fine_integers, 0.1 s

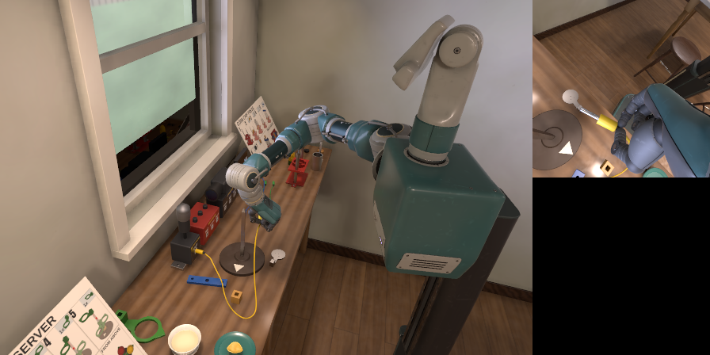R 371 -272 264, 23 -18 -96, -97 -12 -21, 0, tips 17 36 107, 19 52 109, 6 43 67, -10 42 60, -21 41 54. Base. Camera 312 648 1006, 5 -85 -52, -99 -9 6
37056,-27167,26437,-22861,20698,-4657,0,1713,3581,10681,1896,5204,10851,635,4337,6720,-957,4160,5960,-2147,4071,5436,0,0,0

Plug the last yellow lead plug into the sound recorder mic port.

36492,-29735,26551,-23944,18405,-5193,52,1741,3974,10479,1973,4800,10585,629,4401,6702,-962,4161,5951,-2099,4072,5420,6,2,1
